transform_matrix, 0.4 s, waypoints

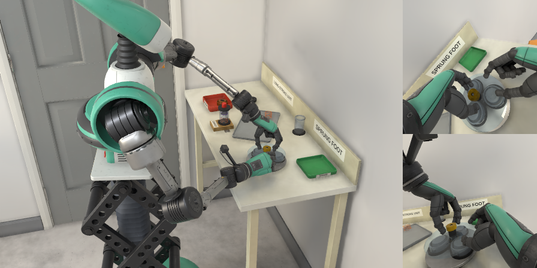R 484 147 58, 42 79 -46, 85 -16 50, 20, tips 15 22 125, 15 72 126, 7 44 74, -10 40 66, -21 39 59. L 498 212 65, -1 -2 -100, -98 19 1, 42, tips 15 -18 124, 24 -76 125, 6 -75 125, -10 -40 66, -21 -39 60. Base. Camera 165 -1260 1020, 4 86 -51, 100 -7 -3
right matrix: -0.322 0.850 0.418 0.484 0.597 -0.160 0.786 0.147 0.735 0.502 -0.456 0.058; gripper: 0.020; thumb: 0.015 0.022 0.125; index: 0.015 0.072 0.126; middle: 0.007 0.044 0.074; ring: -0.010 0.040 0.066; little: -0.021 0.039 0.059
left matrix: -0.187 -0.982 -0.008 0.498 -0.982 0.187 -0.016 0.212 0.018 0.005 -1.000 0.065; gripper: 0.042; thumb: 0.015 -0.018 0.124; index: 0.024 -0.076 0.125; middle: 0.006 -0.075 0.125; ring: -0.010 -0.040 0.066; little: -0.021 -0.039 0.060
base: 0.000 0.000 0.000

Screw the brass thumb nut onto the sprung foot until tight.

right matrix: -0.322 0.850 0.418 0.484 0.599 -0.158 0.785 0.146 0.733 0.503 -0.458 0.056; gripper: 0.026; thumb: 0.011 0.017 0.125; index: 0.016 0.072 0.126; ring: -0.010 0.040 0.065
left matrix: 0.650 -0.760 -0.001 0.499 -0.760 -0.649 -0.013 0.213 0.009 0.009 -1.000 0.064; gripper: 0.043; thumb: 0.014 -0.018 0.124; ring: -0.010 -0.040 0.065; little: -0.021 -0.039 0.059
